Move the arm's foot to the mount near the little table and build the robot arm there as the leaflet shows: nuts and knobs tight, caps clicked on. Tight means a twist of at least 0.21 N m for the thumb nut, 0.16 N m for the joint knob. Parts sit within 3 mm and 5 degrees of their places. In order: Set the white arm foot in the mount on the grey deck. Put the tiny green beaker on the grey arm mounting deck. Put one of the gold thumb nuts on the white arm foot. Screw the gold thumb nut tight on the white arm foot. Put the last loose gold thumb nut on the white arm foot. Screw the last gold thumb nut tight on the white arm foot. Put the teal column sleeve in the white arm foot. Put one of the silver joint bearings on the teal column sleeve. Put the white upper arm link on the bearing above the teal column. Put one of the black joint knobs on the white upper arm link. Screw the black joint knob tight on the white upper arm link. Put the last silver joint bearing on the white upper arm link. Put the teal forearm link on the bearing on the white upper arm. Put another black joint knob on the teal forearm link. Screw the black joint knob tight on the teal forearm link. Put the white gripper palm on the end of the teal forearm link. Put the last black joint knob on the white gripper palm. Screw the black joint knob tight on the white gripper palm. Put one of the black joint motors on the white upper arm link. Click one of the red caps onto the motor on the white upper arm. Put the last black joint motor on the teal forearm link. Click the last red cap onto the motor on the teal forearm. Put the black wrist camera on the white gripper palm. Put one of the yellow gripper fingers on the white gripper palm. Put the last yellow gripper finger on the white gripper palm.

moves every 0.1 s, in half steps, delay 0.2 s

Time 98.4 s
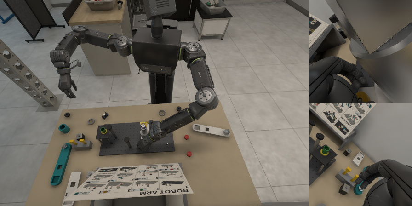C555 R381654378500600500505500400040t512513604i520565605m506565605r492534555l482533550e378620475 L476721324490598515584500554034t517486604i520440605m505440605r492466553l482467549e561639350

L558498515t492490500
L539500534
L508498540t500499500r500500501l500500501
L489500546t502501500
L482500547t502502500i500508499
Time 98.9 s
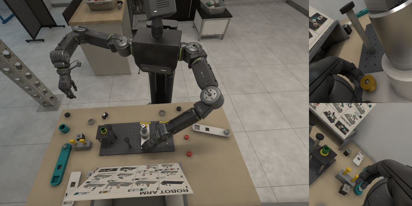C555 R381655378500600500505500400040t512513604i520565605m506565605r492534555l482533550e378620475 L484721323490598514584501555033t510481605i520433606m505439605r492466554l482467549e566636351

L465500522i500509499
L450500492i499507499m501508499
L466500471i500501500m500508499
L494498465i500498501m500502500
L513498462
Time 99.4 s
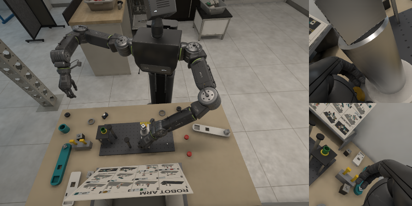C555 R381654378500600500505500400040t512513604i520565605m506565605r492534555l482533550e378620475 L477721326490598515584500554031t512483605i520441605m505438605r492466555l482467550e563638350

L522498462i500498500m500499500e500496500
L542498484t494494499m500499500e524492501
L558498515t493491499e555496507
L539498534t496492499e548506507
L508498540t500499500e522512505
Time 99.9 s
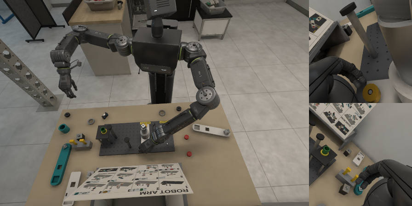C555 R381655378500600500505500400040t512513604i520565605m506565605r492534555l482533550e378620475 L482721321490598514584500555033t512484604i520438605m505439605r492466555l482467550e564637350

L487498545i500504500
L483500545t502502500i500508500
L464500521i500509499
L450500492i500507499m501508498
L465498472i500501500m500508498
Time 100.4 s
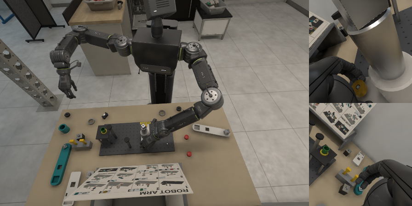C555 R381655378500600500505500400040t512513604i520565605m506565605r492534555l482533550e378619475 L481720327490599514584501555036t512483604i520437606m505431606r492466555l482467550e567639351

L494498465i500498500m500502499
L515498463m500500501
L520498458m500499501
L513498466t494494500
Lt493490499m500499500
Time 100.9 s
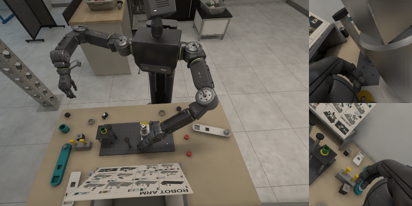C555 R381654378500600500505500400040t512513604i520565605m506565605r492534555l482533550e378619475 L477721322490598515584500554038t518490605i520439605m505439605r492466555l482467550e561639350

Lt495489499
Lt498491499
Lt500493499
Lt502495500
Lt503497500
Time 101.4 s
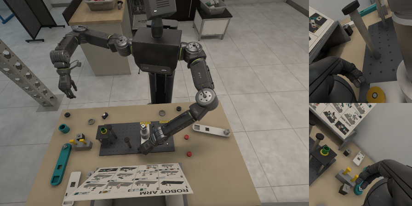C555 R381655378500600500505500400040t512513604i520565605m506565605r492534555l482533550e378619475 L478721318490598515584500554031t509481604i520438605m505438605r492466555l482467550e561639350

L507498504t504498500e503494499
L531500519t505499500e521480500
L553498537t505500500e548478503
L539498546e541486504
L509498543t501503501
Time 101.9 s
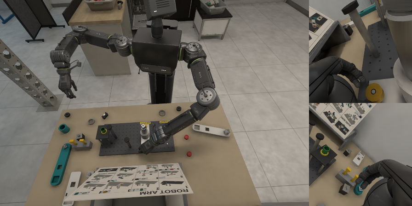C555 R381654378500600500505500400040t512513604i520565605m506565605r492534555l482533550e378620475 L481721320490598514584500554028t511479604i520438605m505438605r492466555l482467550e562638350

L490500544t499503500i500504500
L481500544t499503500i501509500
L464502521i500510500
L449502493i500508499m501508499
L466500471i500501499m501508498
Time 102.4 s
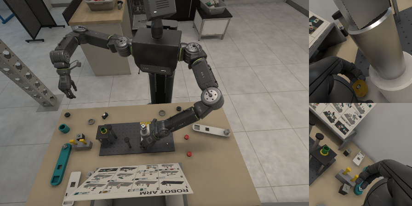C555 R381655378500600500505500400040t512513604i520565605m506565605r492534555l482533550e378620475 L481720327490598514584501555036t513482604i520437606m505431606r492466555l482467550e567638351

L494498465i500498500m500503499
L514498460m500499500
L525498461t497498500e498492499
L544498485t493494500e526492502
L558498515t492491499e557498508
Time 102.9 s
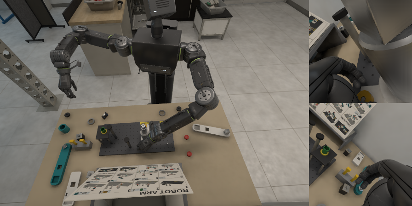C555 R381654378500600500505500400040t512513604i520565605m506565605r492534555l482533550e378620475 L477721322490598515584500554038t518490605i520439605m506439605r492466555l482467550e560638350

L539500534t496493499e550506508
L508498540t500499500
L487498545t502501500
L483500545i500508499
L464500521i500510499m500504500
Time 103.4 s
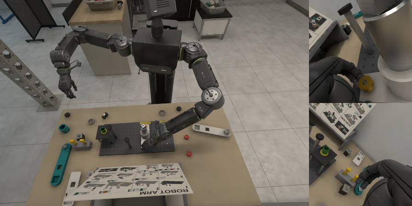C555 R381654378500600500505500400040t512513604i520565605m506565605r492534555l482533550e378620475 L483720324490598514584501555035t511482604i520431606m505437605r492466555l482467550e567638351

L450500492m500509499
L466498471i500501500m500509499
L494498465i500498500m500502499
L513498462m500499500
L523498460
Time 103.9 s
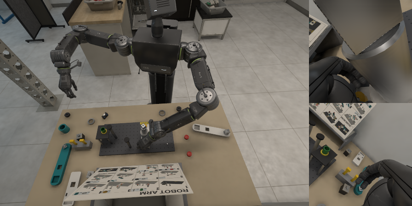C555 R381654378500600500505500400040t512513604i520565605m506565605r492534555l482533550e378619475 L476721324490598515584500554032t515485605i520440605m505440605r492466555l482467550e561639350

L544498485t494494499e521488500
L558498515t493490499
L538500536
L508498540t500499500
L489500546i500504500
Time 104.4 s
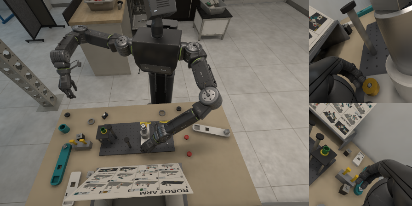C555 R381655378500600500505500400040t512513604i520565605m506565605r492534555l482533550e378619475 L483721322490598514584501555032t511482604i520438605m505439605r492466555l482467550e564637351

L482500547i500508500
L464500521i500509500
L450500492i500507500m501508499
L466500471i500501500m501508499
L495498466i500499500m501502500
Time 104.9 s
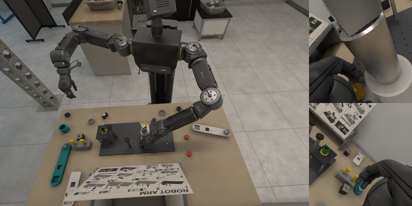C555 R381654378500600500505500400040t512513604i520565605m506565605r492534555l482533550e378619475 L479721327490598514584500555032t512482604i520439606m505435606r492466555l482467550e566639351

L513498462i500498500
L523498460m500499500e498496499
L542498484i500499500e521486500
L558498515t494491500e552490505
L539500534e546506507
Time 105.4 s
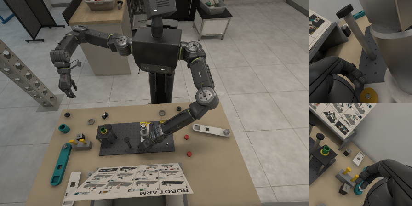C555 R381654378500600500505500400040t512513604i520565605m506565605r492534555l482533550e378619475 L479721321490598515584500554038t516489605i520439606m506439605r492466555l482467550e561638350

L508498540t500499500e524516506
L489498546
L483500545i500508499
L464500521i500510499
L448500491m501509499
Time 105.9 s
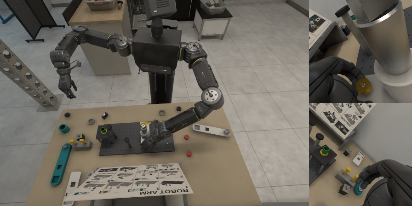C555 R381655378500600500505500400040t512513604i520565605m506565605r492534555l482533550e378619475 L482720326490599514584501555037t512482604i520435606m505431606r492466555l482467550e568639351

L465498472i500501500m500509498
L495498466i500498500m500502499
L515498463m500499500
L523498460
L542498484t494495499e522488501
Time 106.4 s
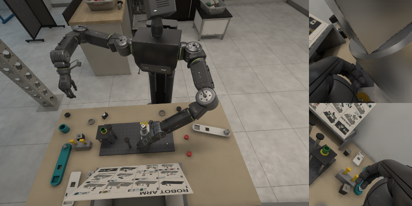C555 R381654378500600500505500400040t512513604i520565605m506565605r492534555l482533550e378619475 L476721324490598515584500554034t516486605i520440605m505440605r492466555l482467550e561639350

L557498512t492491499
L539500534
L508498540t500499500
L489498546
L485500549503500499500i501508499
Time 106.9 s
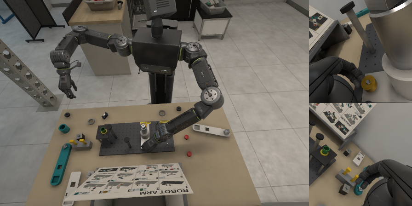C555 R381655378500600500505500400040t512513604i520565605m506565605r492534555l482533550e378620475 L484721323490598514584501555033t511482604i520433606m506439605r492466555l482467550e567637351

L488502532502490501500t501501500i500510499
L492504511502480501500i500510499m501506499
L495502488500472500500m501511498
L493504478500470500500i499504500m501512498
L497504480500476500500i499502500m501511498
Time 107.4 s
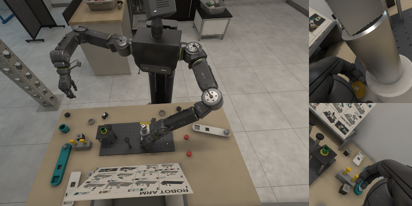C555 R381654378500600500505500400040t512513604i520565605m506565605r492534555l482533550e378619475 L481721327489598514579500561034t512483604i520440605m504431606r492466555l482467550e568641352

L500502487i499500500m500509498
hold
Li500498500m500503499
Li500497500
Lm500501500
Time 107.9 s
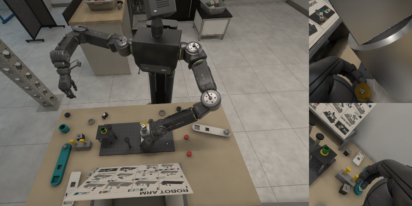C555 R381654378500600500505500400040t512513604i520565605m506565605r492534555l482533550e378620475 L480721324487598512571500570029t513483604i520441605m506442604r492466555l482467550e568645353

Lt500495500i500505500m500500501
L502498501t500489501i500510501m499499501
Lt500497500i500499500m499501500
Lt501492498i500501499m499505499r500500499l501500498
Lt502483494i499506497m500509497r500500497
Lt502482494m500509497
Lt501487496i499504499m500506498l500500498
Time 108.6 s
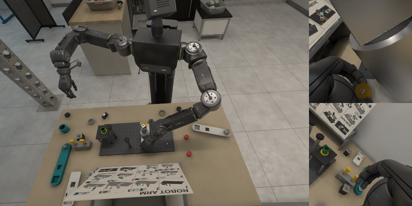C555 R381654378500600500505500400040t512513604i520565605m506565605r492534555l482533550e378620475 L480721324487598512571500570022t513477604i520443605m505443605r492466554l482467549e568645353

Lt501485495i499507498m500510497r500500498l500500498
L502500501500506500500r500500498
L502500501500518500500t501484495r500500498l501500498
L502500501500526500500
L502500501500532500500m500508498r500500498l500500498e471460487
L501498503500534500500t500483495i499508499m500508498r500500498
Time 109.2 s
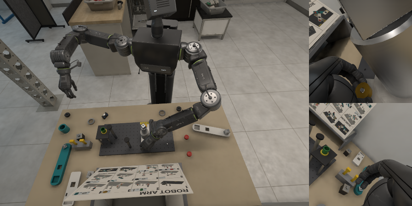C555 R381654378500600500505500400040t512513604i520565605m506565605r492534555l482533550e378620475 L480721324488598513575500566021t513477604i520444605m505444604r492466550l483467546e567644352

L502498501500534500500
L501498503500532500500t498480493i499509497m500509497r500499499l500499499
L501498503500534500500t497478492i499511497m500510497
L501498503500534500500t496477491r499499499
L500498504499536502500t495477491l500499499
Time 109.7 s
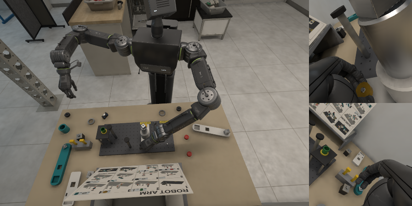C555 R381654378500600500505500400040t512513604i520565605m506565605r492534555l482533550e378619475 L480721324492598515588500547020t517477604i520444605m505445604r492466548l482466544e563638350

L500498504501532503500t494477491i499511497r499499499
L501498503501524503500
L502498501500518500500
L502498501500514500500t492477491i498509497m501511496
L502498501500514500500
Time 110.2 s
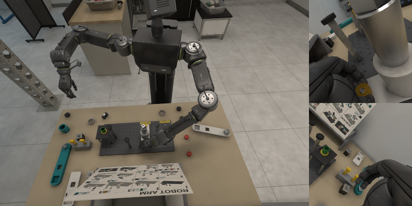C555 R381654378500600500505500400040t512513604i520565605m506565605r492534555l482533550e378619475 L480721324495598517596501527019t518476604i520445605m504445605r491465547l482465543e564646352

L502498501500512500500
L502498501500516500500t490477491i499509497m500510496
L502498501500524500500
L502498501500526500500
L502498501500522500500t488477490
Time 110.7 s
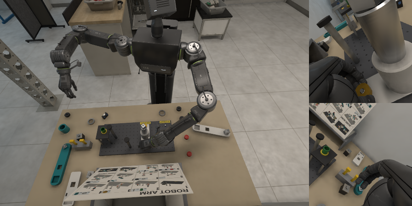C555 R381654378500600500505500400040t512513604i520565605m506565605r492534555l482533550e378619475 L480721324497598517599500517019t518477604i519445605m505445605r491464547l482465543e563648353

L502498501500518500500
L501498503500516500500
L501498503500514500500t495477491
L501498503500512500500
L502498501500516500500
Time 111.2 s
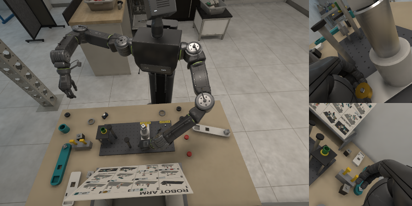C555 R381654378500600500505500400040t512513604i520565605m506565605r492534555l482533550e378619475 L480721324499598518600500503020t510477604i520444605m505445605r491464547l482465543e560651353

L501500503500524500500e477504501
L501500503500530500500t497477491
L502498505500534500500t503479493
L502498505500536500500
L503498506500536500500t510485496i498511497m500509497
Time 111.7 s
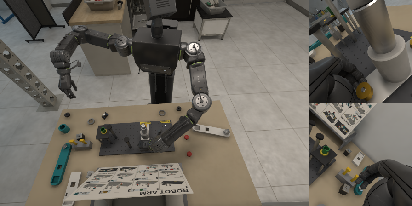C555 R381655378500600500505500400040t512513604i520565605m506565605r492534555l482533550e378620475 L480721323502598518599500488014t502472602i520444605m505446604r491464547l482465543e557652353

L502498508500536500500t511485495i498512496
L504498509500534500500
L504498509500530500500t510483494
hold
hold
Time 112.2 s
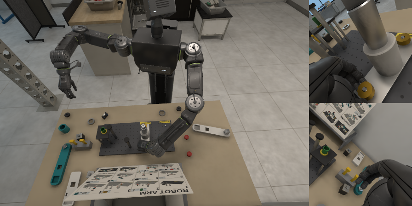C555 R381655378500600500505500400040t512513604i520565605m506565605r492534555l482533550e378619475 L479721323506598516593500464015t506474603i519444605m505448604r491464547l482465543e549653354

Lt509481493m500506497
hold
hold
L504496505500500500500t510480493i499513496
hold
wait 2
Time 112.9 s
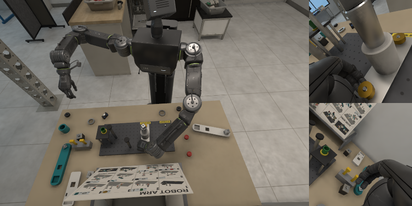C555 R381655378500600500505500400040t512513604i520565605m506565605r492534555l482533550e378619475 L479721323507599516591501459015t507474603i519443605m505449604r491464547l482465543e545653354

L503498504500500500500
Lt510480493i498514496
hold
hold
hold
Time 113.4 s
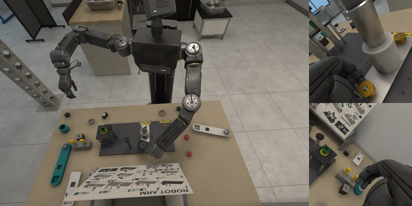C555 R381654378500600500505500400040t512513604i520565605m506565605r492534555l482533550e378619475 L479721322506599516591501460015t509474603i520443605m505450603r491464547l482465543e545653354

L503498504t511480493i498515495m500504499
hold
hold
hold
Lt506487496i498509497m500502499
Lt501498500i500502500m500501500
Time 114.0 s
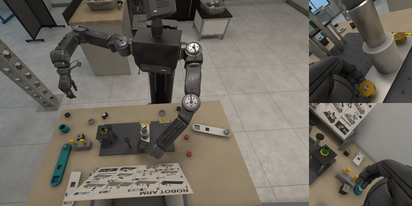C555 R381654378500600500505500400040t512513604i520565605m506565605r492534555l482533550e378619475 L479721322506599516591501459016t510475604i519443605m505450604r491464547l482465543e544654354

Lt500501500i500499500m500499500
Lt501501500i500498500m500498500
Lt501501500i500498500m500497500
Lt501502500i500497500m500497500
Lt502508500i500493500m500489501r500500501l500500501
Lt503510500i500495500m500487501r500501503l500501503
Lt503507500i500498500m500491501r501503504l501502504
Lt502502501r500501505l501501504
L504498502500494500500l500500503
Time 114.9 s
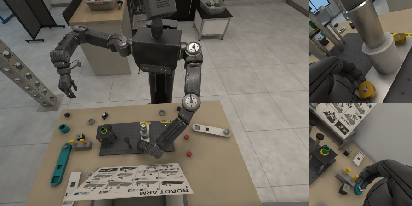C555 R381654378500600500505500400040t512513604i520565605m506565605r492534555l482533550e378620475 L479721322506599516591501459033t511483604i520436605m505439605r491465548l481465544e544654354

L507500508501482498500r500500502l500500502
L508500511501470498500r500500502
L508500511500460500500l500500501
L507500508502456501500r500500502l500500501
L504500505502454501500m501501501
